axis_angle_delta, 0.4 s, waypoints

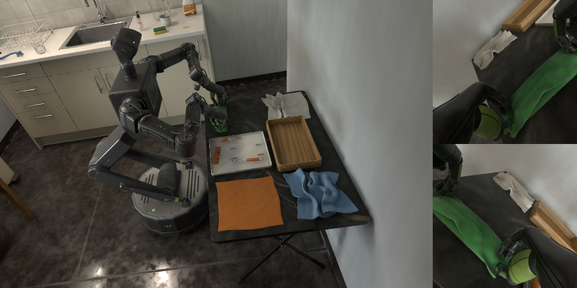R 417 -68 24, 0 -1 -100, 98 20 0, 13, tips 15 33 124, 24 61 126, 6 61 125, -10 40 66, -21 39 60. L 416 140 24, 0 0 -100, -99 14 0, 13, tips 15 -33 124, 23 -61 125, 6 -61 125, -10 -40 66, -22 -39 59. Base. Camera 547 -1335 1029, -10 74 -66, 99 0 -15

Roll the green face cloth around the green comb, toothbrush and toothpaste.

right position: 0.1 0.0 -0.7; rotation: 0.68 -0.40 -0.62 0.1; gripper: 1.2; thumb: 0.0 0.0 0.0; index: 0.0 0.0 0.0; middle: 0.0 0.0 0.0; ring: 0.0 0.0 0.0; little: 0.0 0.0 0.0
left position: 0.0 -0.1 -0.6; gripper: 1.4; thumb: 0.0 0.0 0.0; index: 0.0 0.0 0.0; middle: 0.0 0.0 0.0; ring: 0.0 0.0 0.1; little: 0.0 0.0 0.1
base: 0.0 0.0 0.0
